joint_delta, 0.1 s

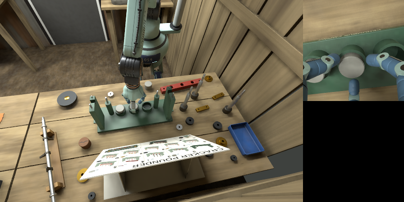R joints 18 31 100 3 39 -70, 464 -161 67, 0 -2 -100, 63 77 -2, 46, tips 0 -32 147, 26 15 146, -27 17 147. Torso joints 238. Base. Camera 872 -172 685, -55 13 -82, 18 98 4

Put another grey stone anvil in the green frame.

R489441576503484487519t500492499i509504500m490505500 B500500500
